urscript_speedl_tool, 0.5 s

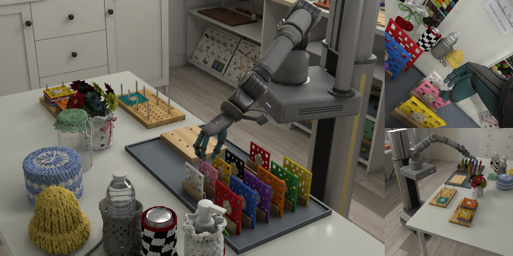R 52 710 1243, -18 98 -11, -83 -21 -52, 20, tips 13 23 105, 18 56 106, 4 55 105. Base. Camera 828, 1 45 89, 100 -1 0

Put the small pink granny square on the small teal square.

speedl(in_tool([0.000, -0.001, 0.002, 0.00, 0.00, 0.00]), a=5)
rq_move(192)
set_thumb([0.000, 0.000, 0.000])
set_index([0.000, 0.000, 0.000])
set_middle([0.000, 0.000, 0.000])
set_base([0.000, 0.000, 0.000])
